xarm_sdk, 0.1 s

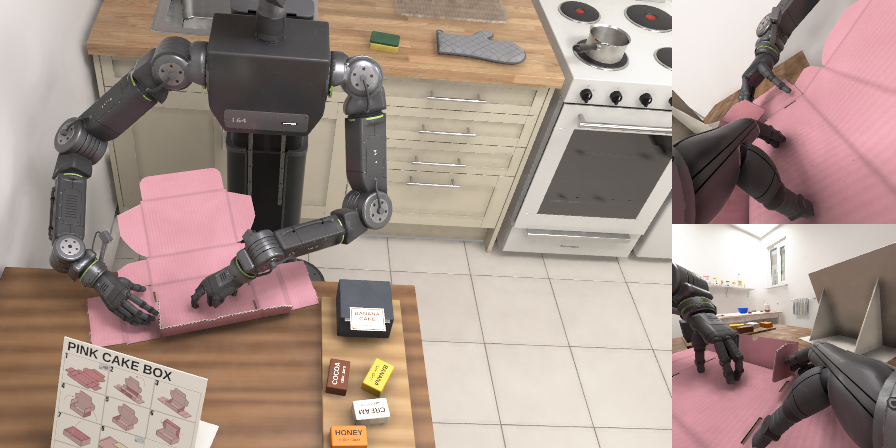R 457 -243 856, -15 72 -67, 88 40 24, 81, tips 13 -10 103, 18 89 104, 3 89 105, -11 90 102, -24 88 85. L 421 -96 835, -11 -8 -99, -37 93 -3, 78, tips 13 4 104, 20 -86 105, 5 -86 105, -8 -34 56, -18 -32 50. Base. Camera 1424 27 2148, -69 9 -72, 2 99 10
right.set_servo_cartesian([456.6, -243.1, 856.4, 160.4, -44.4, 128.4])
right.set_gripper_position(850)
right.move_thumb(12.5, -10.4, 102.9)
right.move_index(17.5, 89.2, 104.2)
right.move_middle(3.2, 89.1, 105.4)
right.move_ring(-10.8, 90.4, 102.3)
right.move_little(-23.8, 88.2, 85.4)
left.set_servo_cartesian([421.0, -95.7, 834.7, -178.2, -7.7, -158.7])
left.set_gripper_position(821)
left.move_thumb(13.4, 4.3, 103.8)
left.move_index(19.9, -85.9, 105.1)
left.move_middle(5.2, -86.3, 105.4)
left.move_ring(-8.0, -33.7, 55.6)
left.move_little(-18.1, -32.4, 50.2)
base.move(0.0, 0.0, 0.0)

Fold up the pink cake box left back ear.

right.set_servo_cartesian([469.2, -289.5, 874.6, 154.1, -44.7, 134.8])
right.move_thumb(12.7, -11.0, 103.0)
right.move_index(17.7, 89.0, 105.0)
right.move_middle(3.6, 89.5, 105.2)
right.move_little(-23.7, 88.3, 85.4)
left.set_servo_cartesian([420.6, -94.4, 825.9, -179.7, -8.0, -158.1])
left.set_gripper_position(795)
left.move_thumb(15.0, 2.9, 103.8)
left.move_index(19.9, -85.3, 104.6)
left.move_middle(2.6, -83.3, 107.2)
left.move_ring(-8.0, -33.8, 55.7)
left.move_little(-18.0, -32.4, 50.3)
base.move(0.0, -0.1, 0.0)
